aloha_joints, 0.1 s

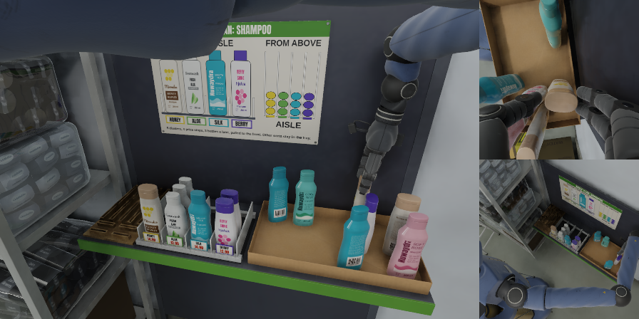R joints 94 58 -110 78 -70 11 123, 815 -581 187, 2 12 -99, 98 -22 -1, 56, tips 0 -40 176, 15 38 178, -15 39 178. Torso joints 914. Base. Camera 59 -416 605, 87 23 -45, 24 -97 -2
[1.632, 1.014, -1.924, 1.356, -1.221, 0.191, 2.150, 0.37, 0.000, -0.040, 0.176, 0.015, 0.038, 0.178, -0.015, 0.039, 0.178, 0.914, 0.000, 0.000, 0.000]

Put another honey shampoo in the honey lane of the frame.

[1.632, 1.014, -1.924, 1.355, -1.220, 0.191, 2.150, 0.34, 0.000, -0.037, 0.176, 0.015, 0.034, 0.178, -0.015, 0.035, 0.178, 0.914, 0.000, 0.000, 0.000]
